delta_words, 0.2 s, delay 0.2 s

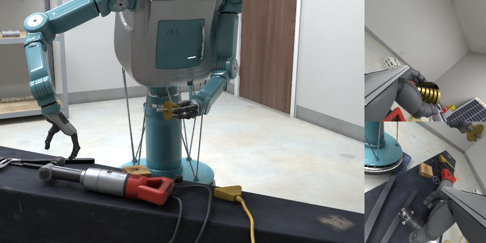R -413 566 1656, -30 95 6, 93 31 -17, 75, tips 15 2 124, 22 91 126, 4 92 126. L -38 418 1629, -84 -6 -54, -54 0 84, 53, tips 14 -13 124, 22 -81 125, 4 -81 126. Camera 1101, 0 27 96, 100 0 0

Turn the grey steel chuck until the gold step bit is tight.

R left 3 down 8 away 1 tipaway 0 close 7t500506500i499496500m500496500 L right 6 up 4 away 4 tipaway 2 tipleft 1 close 15t508449481i498536490m501520495
